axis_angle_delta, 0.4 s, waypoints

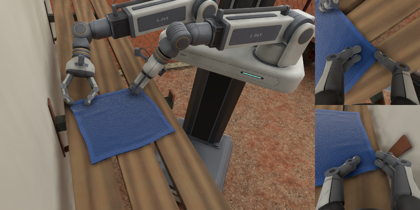R 557 -380 941, 71 41 -57, 61 -76 21, 33, tips 0 -25 145, 12 26 146, -12 25 147. L 396 -256 942, 20 -47 -86, -98 -15 -14, 30, tips 0 24 145, 12 -22 147, -12 -23 147. Camera 974 38 1441, -70 -25 -67, -41 91 9

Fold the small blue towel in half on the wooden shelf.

right position: -0.6 0.9 -0.5; rotation: -0.75 -0.39 0.54 10.1; gripper: 1.9; thumb: 0.0 0.8 0.0; index: 0.0 -0.7 0.0; middle: 0.0 -0.8 0.0
left position: 1.0 0.5 -0.6; rotation: 0.24 -0.47 -0.85 11.5; gripper: 1.7; thumb: 0.0 -0.6 0.1; index: 0.0 0.8 0.0; middle: 0.0 0.8 0.0
